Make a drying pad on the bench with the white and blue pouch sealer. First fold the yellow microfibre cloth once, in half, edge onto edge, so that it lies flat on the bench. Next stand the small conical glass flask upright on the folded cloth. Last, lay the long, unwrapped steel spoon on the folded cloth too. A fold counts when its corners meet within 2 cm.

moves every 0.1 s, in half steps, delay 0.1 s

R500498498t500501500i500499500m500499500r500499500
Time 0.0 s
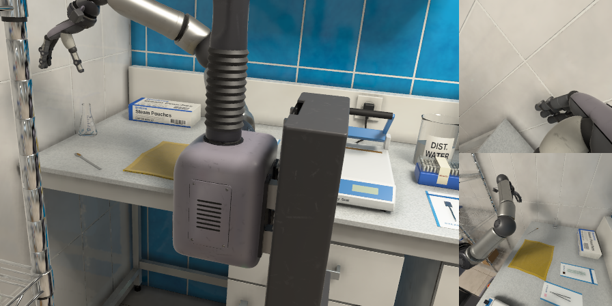C520 R407549516500600500404500527081t513490603i518589604m503590605r489590602e495537528

R502504502500500498500
R503516508500500496500i500498501
R506534519499500492500t500502501i500498501m500497500r500497500
R509554531497500488500t500503501i500497501m500499500r500499500
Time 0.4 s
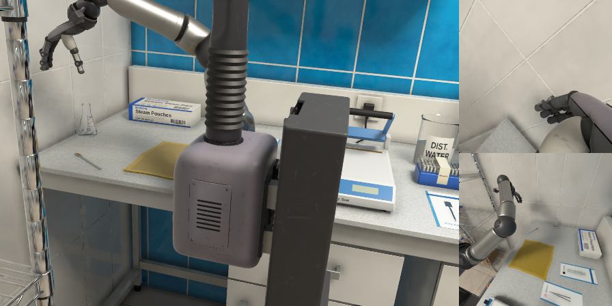C520 R407551517501600500404501527081t513491603i518588605m503589605r489589602e495538529

R512568539496500482500t500505501i500496500m500495500r500495500
R513576545496500480500t500508502i500498501m500499501r500495500
R513578545496500480500t500520502i500492502m500495501r500495500
R515578547496500480500t500503500i500496500m500496500r500496500
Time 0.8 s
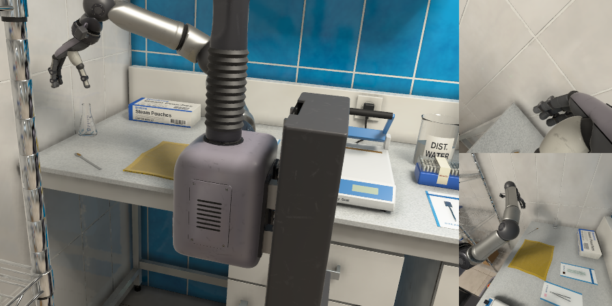C520 R409562524511599497404511526074t513498605i518584606m503585606r490583602e496542532

R515578547494500481500i500498499m500497499r500495500
R515578545494500481500t500495498i500501498m500497499e500536518
R512568539496500484500t500499499i500498499m500496500r500497500
R509552529499500488500t500504500i500497500m500498500
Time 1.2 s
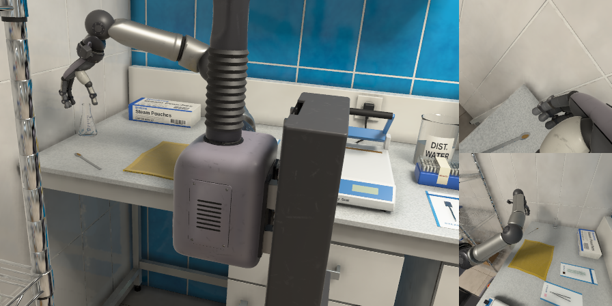C520 R412574531521598494406522526067t513501605i518580605m503581605r490578602e496547535

R506532517499500492500t500516500i500490501m500494500
Rt500501500i500499500m500499500
R502504502m500499500
hold
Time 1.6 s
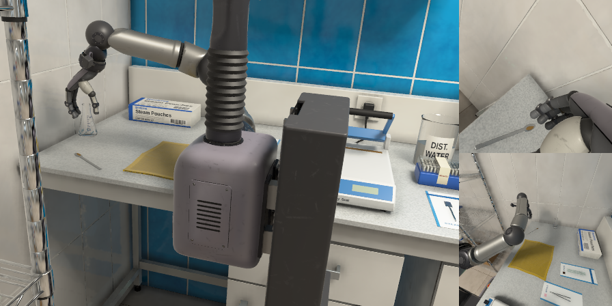C520 R413581535527596493407528525055t513508605i518574606m503577605r490577602e496550536

hold
Rt500498500
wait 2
R500496496
R499496494
hold
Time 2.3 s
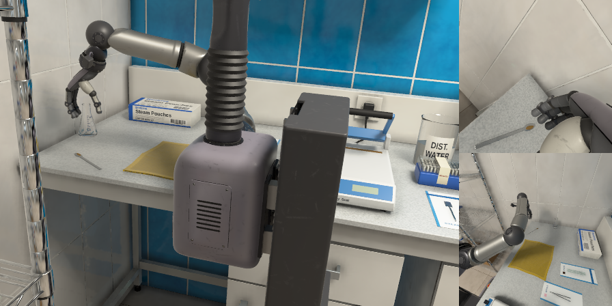C520 R413581535527596493407528526062t513502605i518576605m503577605r490577602e496550536

hold
hold
hold
Re504488496
Re507468487
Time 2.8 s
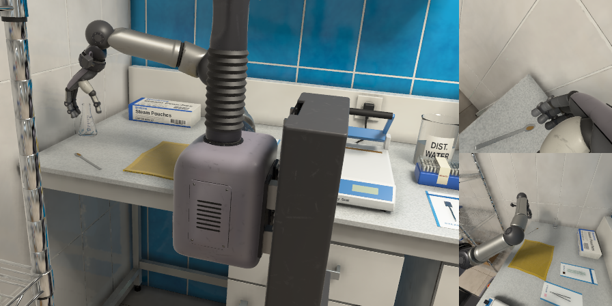C520 R413581535527596493407528526062t513502605i518576605m503577605r490577602e496550536

Re511448475
Re510436465
Re510432457
Re505430449
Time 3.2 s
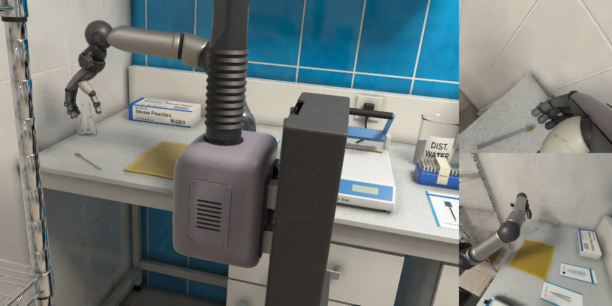C520 R413581534527596493407528525062t513502605i518576605m503577605r490577602e497543533

Re500430444
Re493432436
Re489436433
Re483442427
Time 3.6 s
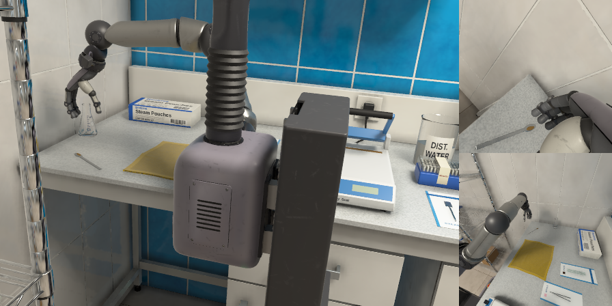C520 R413581534527596493407528525062t513502605i518576605m503577605r490577602e497531523

Re476448426
Re472454424
Re468460425
Re464468425
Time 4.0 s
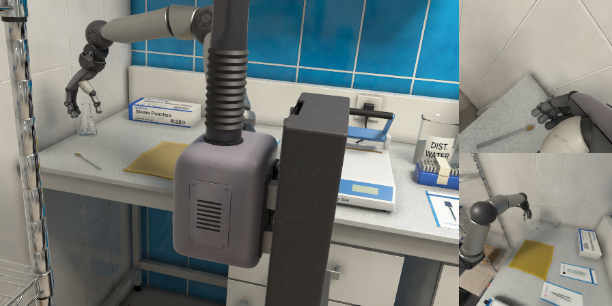C520 R413581535527596493407528525062t513502605i518576605m503577605r490577602e494521511

Re460476426
Re461484432
hold
hold
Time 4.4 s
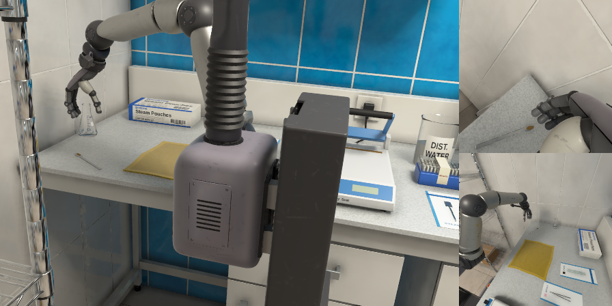C520 R413581535527596493407528525062t513502605i518576605m503577605r490577602e487517499

hold
hold
hold
R504498498i500499500m500499500
R518502502t500502500i500498500r500499500
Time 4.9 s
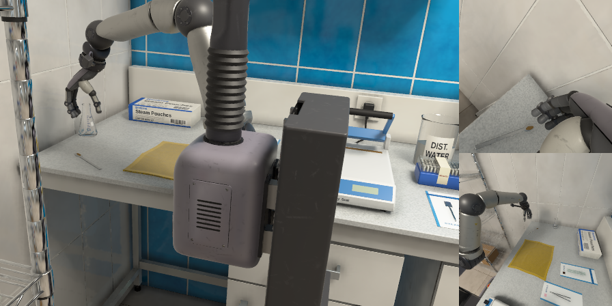C520 R413581535527596493407528526062t513502605i518576605m503577605r490577602e486516496

R539506510500500502500t500508500i500495500m500497500r500498500
R573514523503500506500t500503500i500497500m500499500e554484500
R604520532503500508500t500511500i500492500m500495500r500497500e546476461
R627526539503500510500t500499500i500501500m500498500e523474427
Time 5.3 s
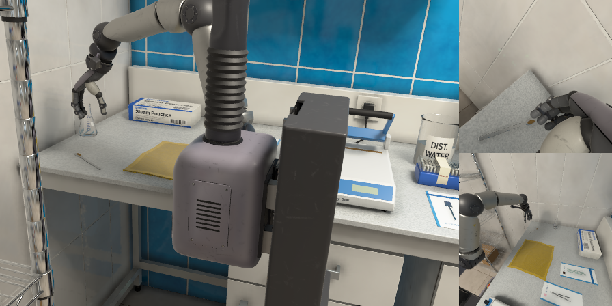C520 R419582536526596493407526526054t513507605i518573605m503575605r490576602e490515497

R637526542503502510500t500499500i500500501m500497500r500497500e500480418
R637524544503502512500i500502500e495488436
R639524546503502512500m499500500r500497500e498494464
R640526548503500512500t500507500i500496500m500498500e505496487
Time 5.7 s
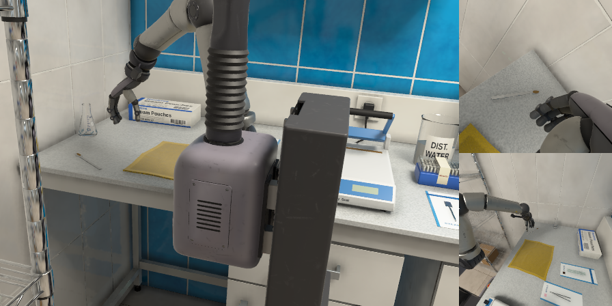C520 R441587543520598494406521527052t513507605i518572606m504572605r490573602e493511485

R639526546505500510500t500502500i500497500m500497500r500497500e511498507
R639528544505500510500t500506500i500496500e514500523
R639528542505500508500t501517497i500489499m500493499r500497500e520504536
R639530544503500510500t500503500i500498500m500499500e519508548
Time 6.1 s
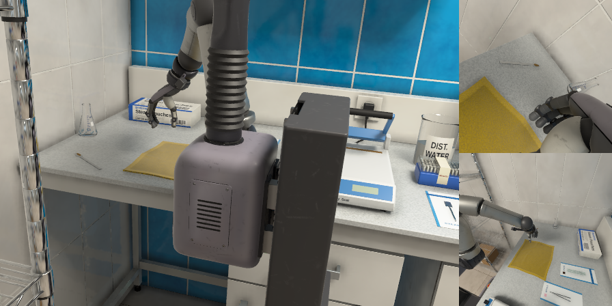C520 R465592551513599496405513527045t513511605i518568605m503569605r490570602e495511485

R639530544503500510500t501509498i500493499m500495499r500497500e508514559
R639530544503500510500t500493500i500503500m500499500e495522573
R637528546503500508500t500496500i500501500m500498500r500497500e490530583
R635528544505500508500e495540593
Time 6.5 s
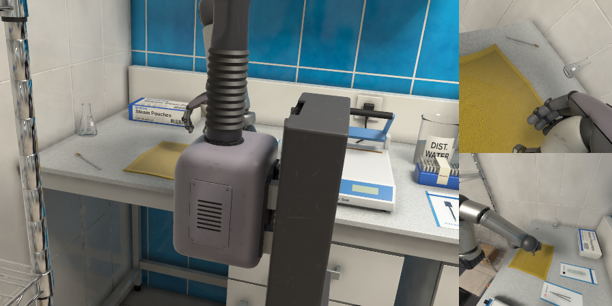C520 R489597558506600497404506528030t513520604i518562605m503565605r490566602e497513494

R631526543505500508500m500501500r500498500e504546596
R608522533i500499500m500499500e507544584
R577514524502500504500e505538564
R541508512e502524538
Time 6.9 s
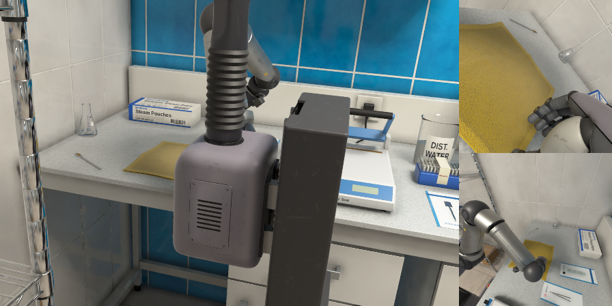C520 R511602566501600500404501528036t513515604i518564605m503565605r490564602e498520510

Re500514518
hold
hold
R500498498
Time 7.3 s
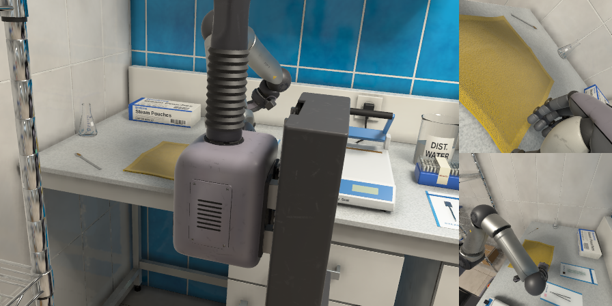C520 R516603567500600500404500528035t513515604i518563605m503563605r490564602e498523514

hold
R498504498t500502500i500499500r500499500
R494514499t500507500i500496500m500499500e493510511
R490534501t500502500i500499500r500499500e482522524
R486554503t500508499i500495500m500497500e474536537
R488562503500502500500t500497500i500501500m500499500e482536538
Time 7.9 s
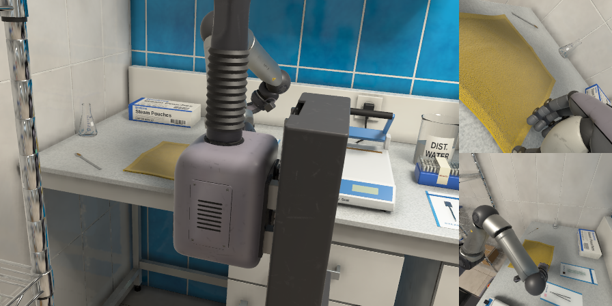C520 R516605567500600500404500528030t513519604i518560605m503563605r490563602e497524516

R492558501i500502500e493528531
R496542498
R498526496
R498514498
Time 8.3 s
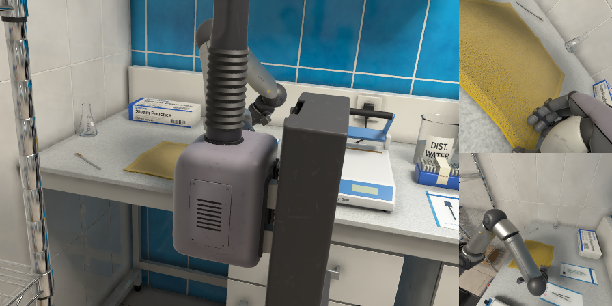C520 R514615568500600500404500529032t513517604i518562605m503562605r490563602e495529521

R498506498
hold
Rm500501501
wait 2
Rt500503500i500499500m500500501r500494500
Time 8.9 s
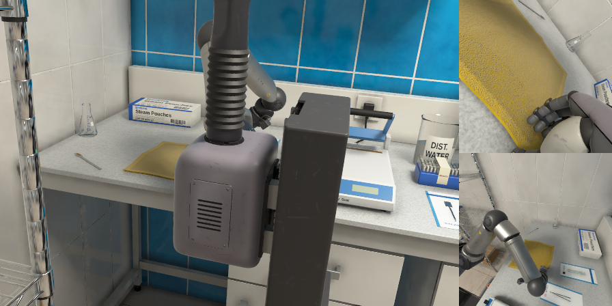C520 R514617568500600500404500529032t513517604i518562605m503561605r490563602e496529522

R496502498t501515497i500493499m500497499
R494502501t500504500i500496500m500495500
R494502501t500501501i500497501
R494500501t501510498i500494499m500497500r500497500
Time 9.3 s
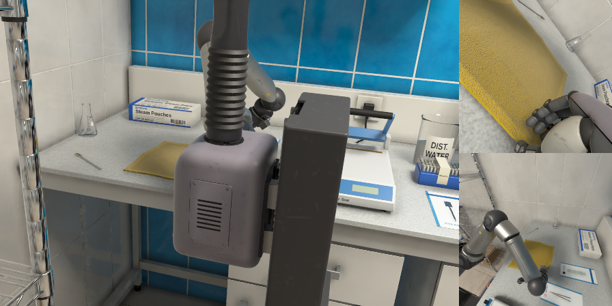C520 R513617568500600500404500529020t513524603i518557605m503558604r490557602e495529522

R494502501t503529488i500484495m500492497r500496500
R492504501t505539478i499477490m500488495r500495500
R492502501t504529482m500489496r500496500
R492502499t504524485i499481492m501492498r500496500
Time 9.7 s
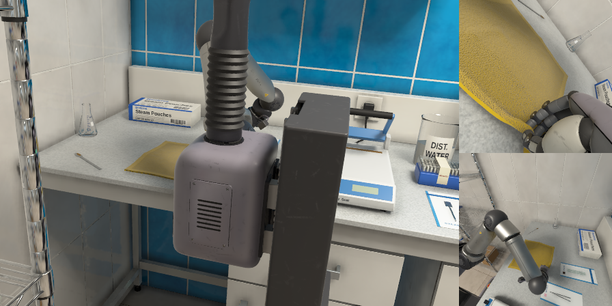C520 R512617568500600500404500529000t514539599i517551603m503550602r490552602e495529522

R492502501i499480492m501492498
R492502501t504525484i500479491r500497500
R492504501t504526483i499478490m500491497r500497500
Rt504526482i496479490m500490496
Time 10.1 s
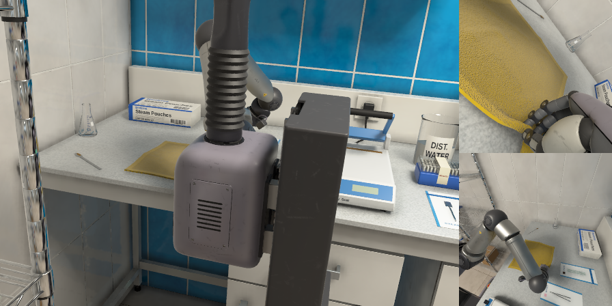C520 R511617569500600500404500529000t514540600i519550604m504549603r490548602e495529522

Rt504526482i498478490r500498500
R496504500t505527482i498477489m501490496
hold
Rt505528481m500490496r500499500
Rm500489495
Ri497477489r500499500
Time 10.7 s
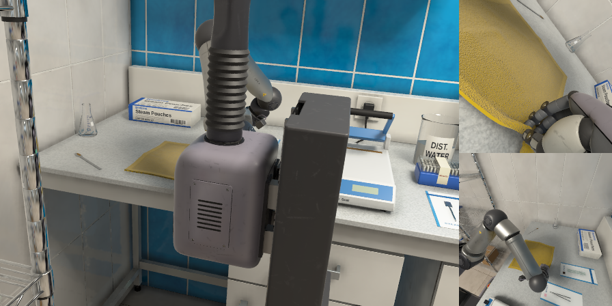C520 R511617569500600500404500529000t514540600i519550605m503548604r490546602e494529522

hold
R498498500i497476488r500499500
R496494498500500496500t505529480m501489495
R490484501497500494500
R476464504497500488500
R461442510494500483500
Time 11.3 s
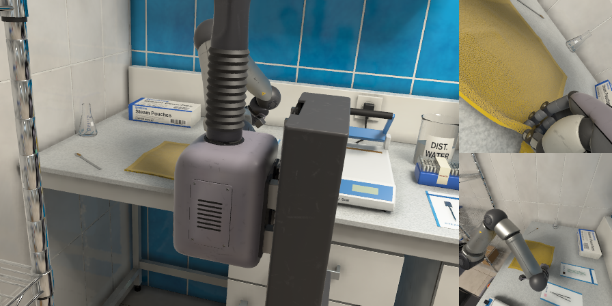C520 R510616569501600500404501529000t514539601i519550605m503548604r490544602e493529521

R441426516494500479500r499499500
R424420522494500477500e423502458
R412422527494500477500e424512462
R409428529493500475500e429520471
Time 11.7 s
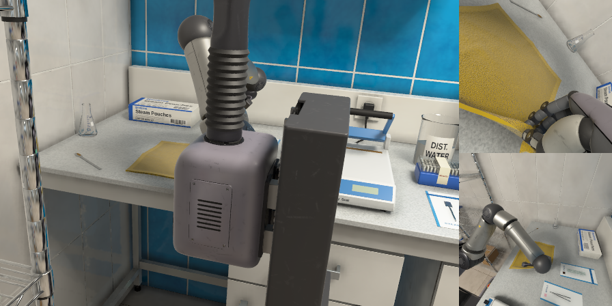C520 R502605572512599496405513528000t514540601i519550605m503548604r489544602e483527514

R407440532493500475500e438526480
R409454529494500477500e449530489
R424468524494500481500e462528498
R443478516497500486500
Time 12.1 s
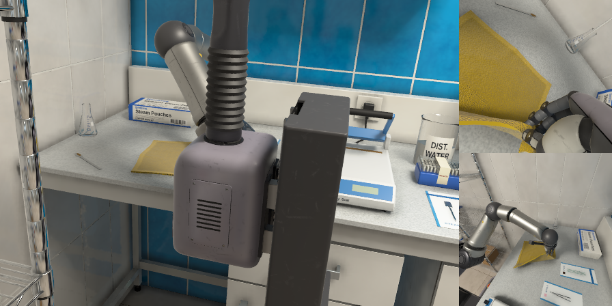C520 R488595578527596492408528528000t514540601i519550605m503548604r489543602e472531510

R469488509
R486494501
hold
R500498498
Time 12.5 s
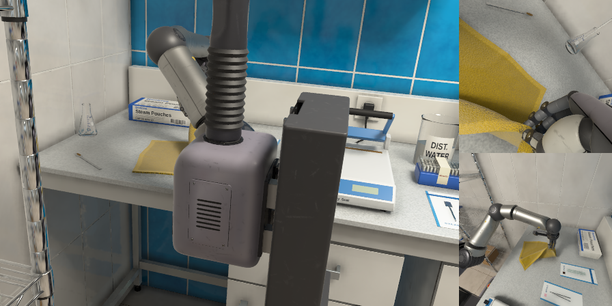C520 R480592580533594490410534527000t514540601i519550605m503548604r489543602e468534510

hold
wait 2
R490500501500498498500
R477502506500496496500
R455506515499492494500
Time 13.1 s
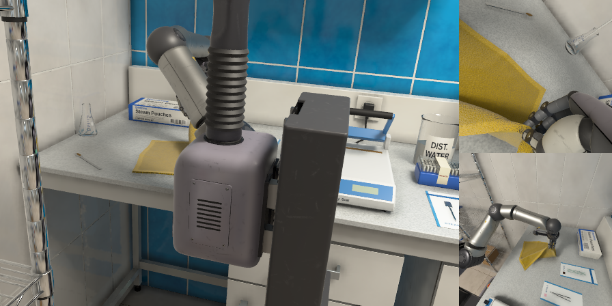C520 R479592580533594490410535526000t514540601i519550605m503548604r489543602e468534510

R436510523499488492500
R422514528497486490500e485542526
R418520528497484490500e483550530
R424534522499484492500
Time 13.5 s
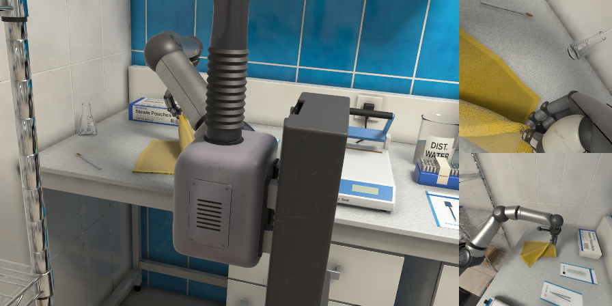C520 R471594584538592491410539521000t514540601i519550605m503548604r489543602e466538513

R433550515499482494500
R446564507500482498500
R456572502500482500500
R462568500502486500500
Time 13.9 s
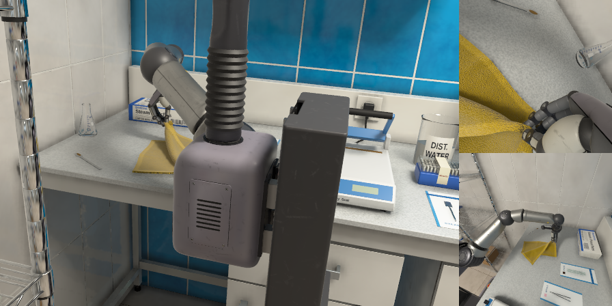C520 R458603588542590495410543510000t514540601i519550605m503547604r489543602e464546517

R468558497502490500500
R476540496
R484526498e492520505
R492512499e494516503
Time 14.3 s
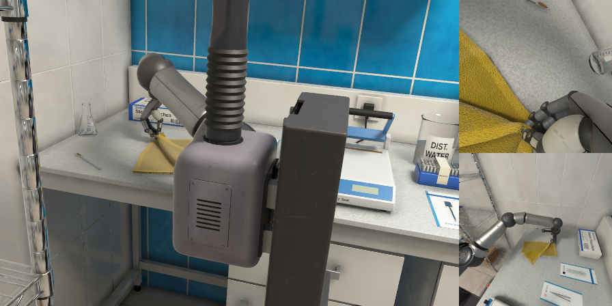C520 R453612588543590497410543505000t514540601i519550605m503547604r489543602e461551518

hold
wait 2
Rt504527482i497477489
Rt503523486i497480491m500491496
R502496498t503521488i497481492
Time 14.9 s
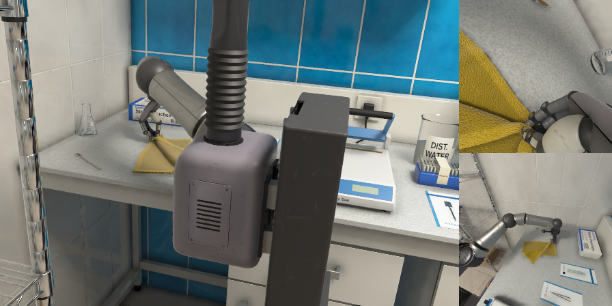C520 R452614588543590498410543505000t514540601i519550605m503547604r489543602e461553518

Rt501515493i497485494m501494498r500501500
R502494498t498499500i495494498m501501500r500506500
R500492498t496489503i495502500m501506501r500508500
R500490498500500502500t497486503i498502499m500507501r500507500
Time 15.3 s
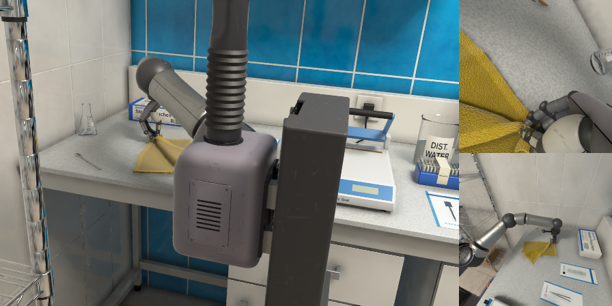C520 R452613588543590498410543505000t515540601i520550606m503546604r489545602e461553518

R502488498500500504500t498484503i498505500m500508501r500507500
R504484498499500510500t499491501i499505500m500504500
R504474498500500518500t500494500i500505500m500505500r500505500
R504464498501500526500t501498500
